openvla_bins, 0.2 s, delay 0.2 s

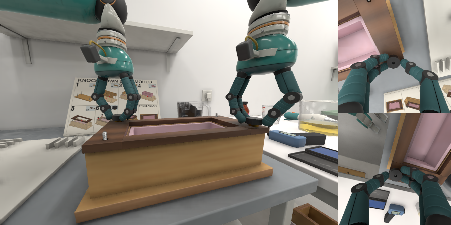R 181 9 236, 0 99 16, -57 -13 81, 24, tips 0 -21 146, 12 21 146, -12 20 147. L -129 3 281, 0 99 15, -99 -2 13, 25, tips 0 21 145, 12 -21 147, -12 -21 147. Base. Head 7 9. Camera 174, 0 -99 -15

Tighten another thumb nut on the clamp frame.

127 128 128 128 170 134 13 128 128 128 128 127 127 128 128 128 128 128 128 128 170 134 13 128 128 128 128 128 127 128 128 128 128 128 128 128 128
